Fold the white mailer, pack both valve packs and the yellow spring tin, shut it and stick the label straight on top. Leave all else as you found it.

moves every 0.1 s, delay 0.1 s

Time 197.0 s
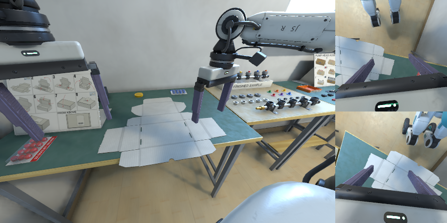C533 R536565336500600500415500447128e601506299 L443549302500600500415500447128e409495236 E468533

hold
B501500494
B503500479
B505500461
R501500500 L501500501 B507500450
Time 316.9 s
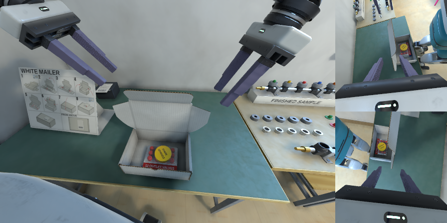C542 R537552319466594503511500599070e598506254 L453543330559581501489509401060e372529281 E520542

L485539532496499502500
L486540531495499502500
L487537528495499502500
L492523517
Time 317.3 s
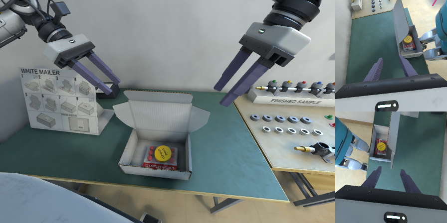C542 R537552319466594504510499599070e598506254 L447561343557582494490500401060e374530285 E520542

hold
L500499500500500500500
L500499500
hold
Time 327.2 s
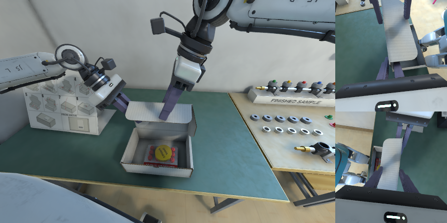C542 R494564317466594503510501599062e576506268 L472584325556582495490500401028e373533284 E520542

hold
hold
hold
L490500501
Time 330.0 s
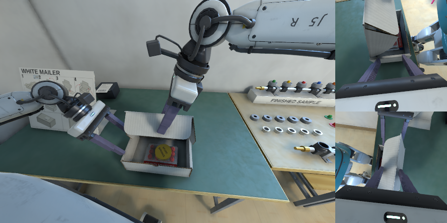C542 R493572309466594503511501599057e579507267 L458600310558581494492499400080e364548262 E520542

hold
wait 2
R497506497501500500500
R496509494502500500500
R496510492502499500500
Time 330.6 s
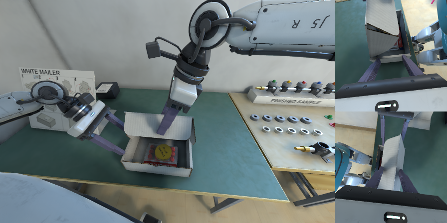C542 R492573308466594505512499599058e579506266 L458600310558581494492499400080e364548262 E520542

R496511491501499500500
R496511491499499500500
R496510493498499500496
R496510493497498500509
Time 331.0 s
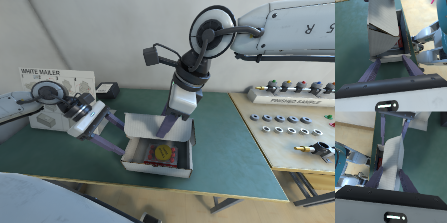C542 R492574308466594510512493599059e580504265 L458600310558581494492498400080e364548263 E520542

hold
hold
R496509494496499500507
hold
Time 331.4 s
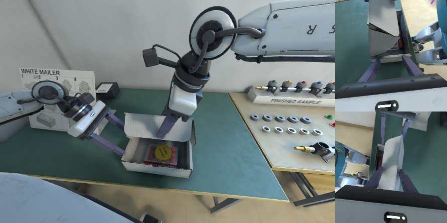C542 R492574307467594511512493599060e580504265 L458600310558581494492498400080e364548263 E520542

hold
R500500502493499501500
R504491511490500501500
R507484521492500501490e491505507
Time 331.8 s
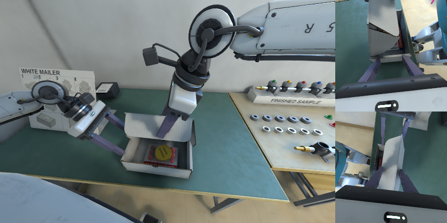C542 R493573308466594505512499599058e579506267 L458600310558581494492498400080e364548263 E520542

R509480523497500501509 Le500504498
R512472519501500500500
R516463512503500500522
R524463508503500501500
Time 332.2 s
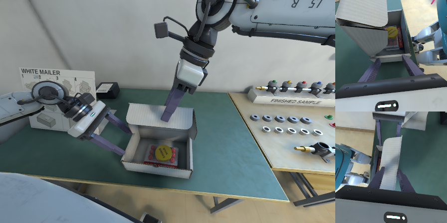C542 R497562316465594501512503599057e578504266 L458600309558581494492498400080e364549262 E520542

R531472505502500502500
R538486502502500504500
R543499498501500506495
R544506497500500506500e540513481
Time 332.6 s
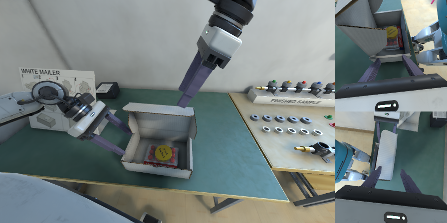C542 R512552318461592504512500599070e591506260 L458600309558581494492498400080e364549262 E520542

R541512498500500506488e536516481
R529524500501500507500e531523486
R516537503501500508494e526529491
R506543504500500508500e519530496
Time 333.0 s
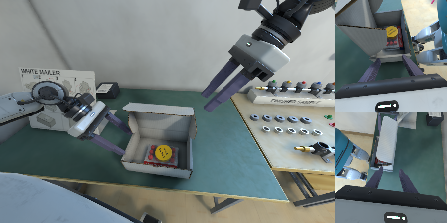C542 R528560317451587506512500599053e606515253 L458600310558581494492498400080e364549262 E520542

R501545505500500507500e513529499
R496546504500500504500e507526502
R492543503500500502500e503521503
R494526501
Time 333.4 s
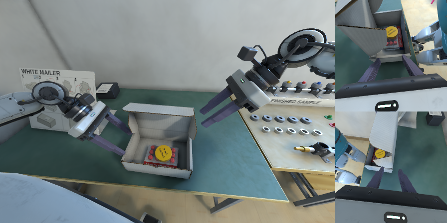C542 R527580318443582506512501599053e609527254 L458600309558581494492498400080e364549262 E520542

R498508501
hold
hold
R490501499501501500490
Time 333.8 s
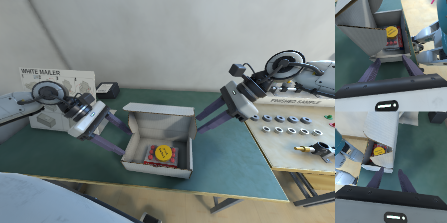C542 R526584319443582506512501599053e609528254 L458600309558581494492498400080e364549262 E520542

R480501497501501500477
R476500499
R476500503
R476500507
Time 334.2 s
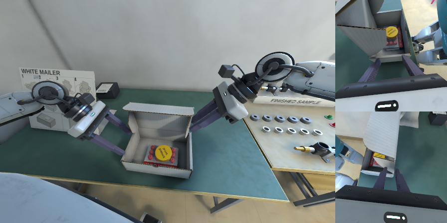C542 R517584318443582507512500599030e605527258 L458600310558581494492498400080e364549262 E520542

R478500509500500501485
R487500509
R494501507500500500485
R499501507
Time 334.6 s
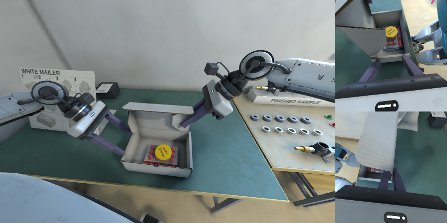C542 R511583322443582507512499599007e600527262 L458600309558581494492498400080e364549262 E520542

R498501504
R498502504
hold
hold
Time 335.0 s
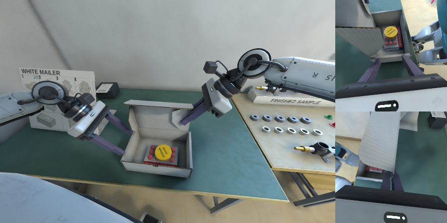C542 R511584323443582506511500599006e600527263 L458600310558581494492498400080e364549262 E520542

R498501502
hold
R498501502500502500521
hold
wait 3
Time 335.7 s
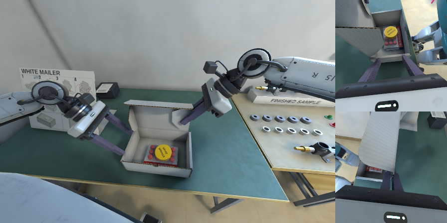C542 R511584323443582507511500599021e600527263 L458600310558581494492498400080e364549262 E520542

hold
hold
hold
R504501500
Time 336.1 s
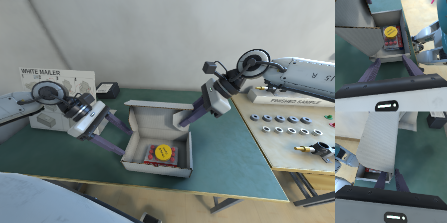C542 R511584323443582507512500599028e600527263 L458600309558581494492498400080e364549262 E520542

R520501496
R536499491500501500508e523498479
R540489489500500499500
R534479489499500497520
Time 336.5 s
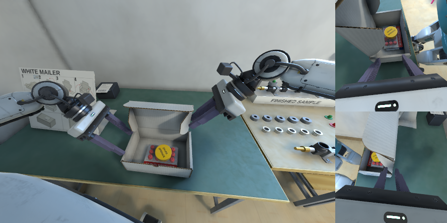C542 R524582320444582508513499599028e608526255 L458600309558581494492498400080e364549262 E520542

R522469489498500495500
R512460491498500493516
R502457493499499492500
R492458493499499491507
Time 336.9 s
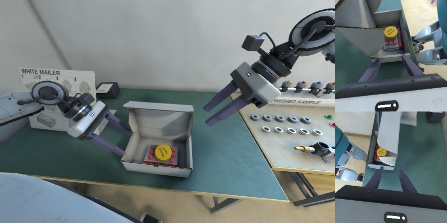C542 R530565315451587507513499599056e608516251 L458600310558581494492498400080e364549262 E520542

R485460495498500491500
R478465497498500491500e469468509
R468476500499500493500e465473512
R460488504499500496500e464483516
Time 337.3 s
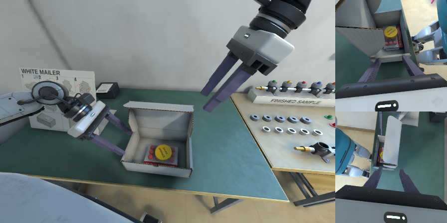C542 R520550313463593505513499599063e594503256 L458600310558581494492499400080e364549262 E520542

R456495506499500498500
R459497507500500498500
R474499504
hold
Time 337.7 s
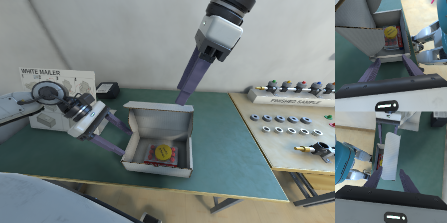C542 R504548315467594504513500599063e580500262 L458600309558581494492498400080e364549262 E520542

hold
hold
hold
hold
R500501502
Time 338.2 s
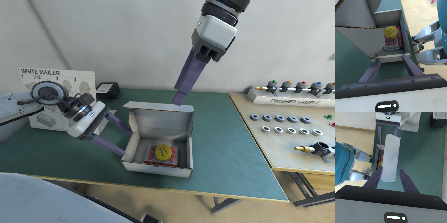C542 R504548315466594505513500599063e580500262 L458600309558581494492498400080e364549262 E520542

hold
hold
hold
R492507505500500500486
R484513509
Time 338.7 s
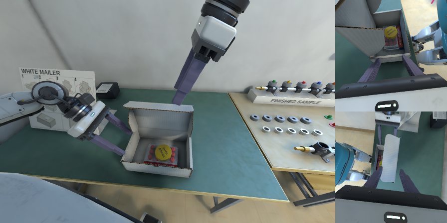C542 R503549316466594505513500599063e579500263 L458600310558581494492498400080e364549262 E520542

R481516510500499500500
R484516508500499500505
R490520502
R496524497
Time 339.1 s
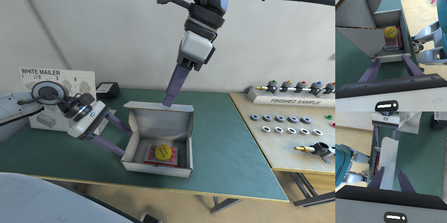C542 R496556319466594504511500599049e574503267 L458600309558581494492498400080e364549262 E520542

R500526495
R500526494
R498522490499500500495
R496517485498500500500e503500499
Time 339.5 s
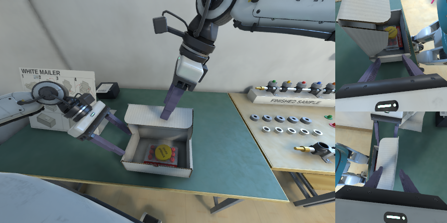C542 R495566316466594504512500599062e578507267 L458600310558581494492499400080e364549262 E520542

R493516483
R492517483501500499500
R492518485505500499500
R493517486509500499497
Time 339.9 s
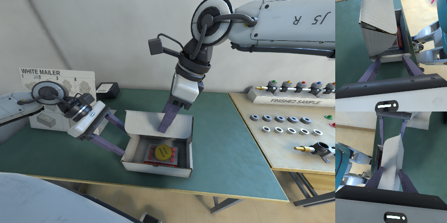C542 R493573308466594504512500599057e580505266 L458600310558581494492499400080e364549262 E520542

R493516488512500498500
R492516490515499498500
R492516492516499499500
R492514493515500499500
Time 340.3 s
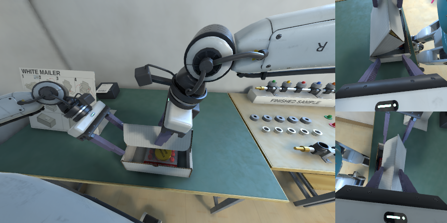C542 R490580303469592524511479597056e578497261 L458600310558581494492499400080e364549263 E520542

R494509496509499499500e487483492
R496504500503499500500
hold
hold
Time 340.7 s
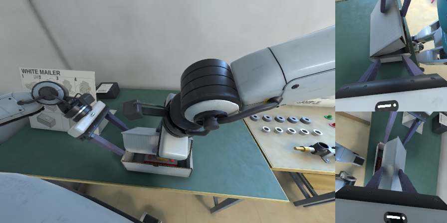C542 R489583300470589534511467594055e575492258 L458600310558581494492499400080e364549262 E520542

R498507500506500500490
R498513496512500499490
R498517495512499499490
R498518495508499499500
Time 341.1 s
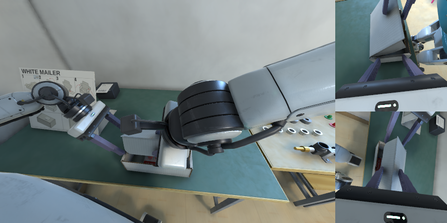C542 R489586299471585545510456589055e569487256 L458600310558581494492499400080e364549263 E520542

R499515496499500500500e491502504
R500511500492500501493e499503503
R500506502492500501500e502503502
Re501503502
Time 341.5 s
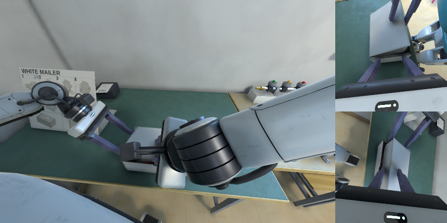C542 R488591296470585542510459591046e567488257 L458600310558581495492499400080e364550262 E520542

hold
hold
hold
R500502502500500500496
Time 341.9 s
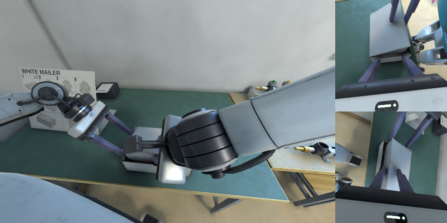C542 R488591296470586541510460591043e567488257 L458600310558581495492499400080e364550262 E520542

hold
hold
R500504500492500500510
R500506498486500501519
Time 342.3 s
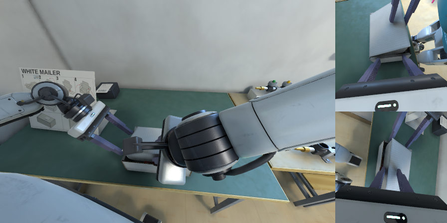C542 R488592296470588538510463593042e568489258 L458600310558581495492499400080e364550262 E520542

R500507496485499502500
R500510493485499501530
R499512493486500501500
R499514493488500502504
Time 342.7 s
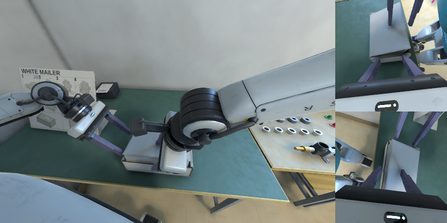C542 R488596293468593518510484598071e574498263 L458600310558581495492499400080e364550262 E520542

R499515495488500502500
R499515497488500501500
R499510498492500501500
hold
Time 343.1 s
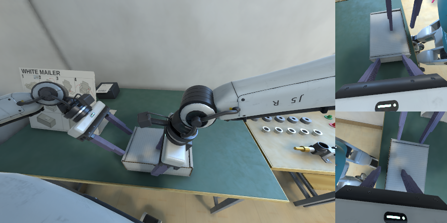C542 R488599292466594506511497599075e577506268 L458601310558582495492499400080e364550262 E520542

R500509498497499500500
hold
hold
R503487498 L497486500
R506469498 L494467500
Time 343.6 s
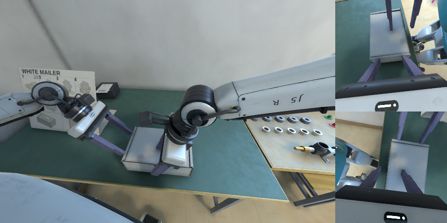C542 R489597291466594505510498599075e578506266 L457598309557582494492499400080e364549262 E520542

R504471500 L495471500
R502489499499500500500 L498490500
hold
hold
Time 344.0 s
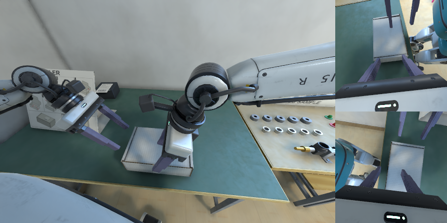C542 R490590291466594504510500599075e581504264 L456591309557582496492500400080e364549262 E520542

L500500500
hold
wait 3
B500500502
B500500509
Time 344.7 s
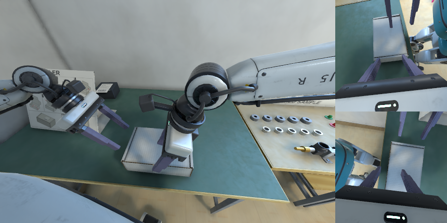C542 R490590291466594503510500600075e581504265 L456591309557582496492500400080e364549262 E520542

B501500518
R499500499 B502500527
B502500535
L499500500 B502500543
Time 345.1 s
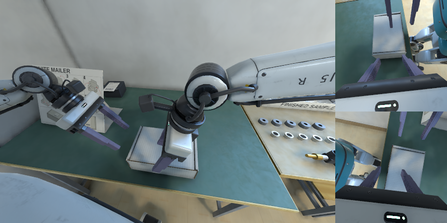C542 R490590291466594503510500600075e580504264 L456591309557582496492500400080e364549262 E520542

B502500551
B503500558
B503500564
R499501501 B504500569
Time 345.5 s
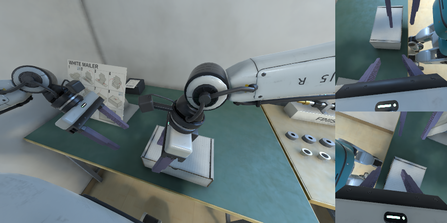C542 R490590291466594503510500600075e580504265 L456591309557582496492500400080e364550261 E520542

R499500500 B504501573
B504501576
L499501499 B503500578
B503500579
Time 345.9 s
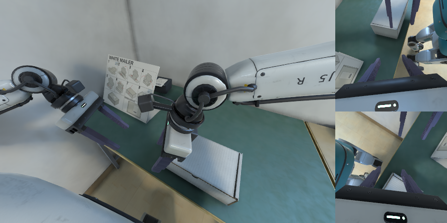C542 R490590291466594503510500600075e580504265 L456591309557582496492500400080e364550261 E520542

B504500579
B504500578
B504500576
B504501573
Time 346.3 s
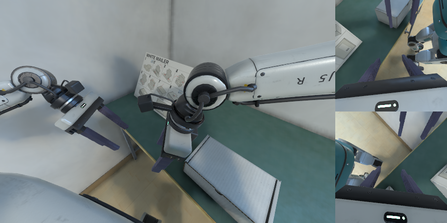C542 R490590291466594503510500600075e580504265 L456591309557582496492500400080e364550261 E520542

B504501568
B503500563
L501500500 B502500557
B502500550
